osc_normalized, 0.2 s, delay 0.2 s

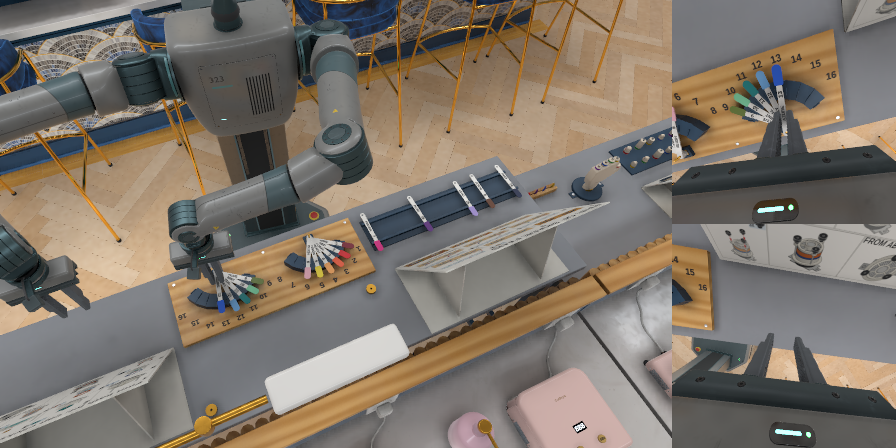R 532 -482 113, 0 0 -100, 14 -99 0, 38. L 515 -172 60, 0 0 -100, 0 -100 0, 10. Base. Camera 1054 -22 1067, -51 15 -85, 27 96 1

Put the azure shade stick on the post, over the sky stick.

[0.000, 0.000, 0.000, 0.000, 0.000, 0.000, 0.41, 0.000, 0.000, 0.000, 0.000, 0.000, 0.000, 1.00, 0.000, 0.000, 0.000]
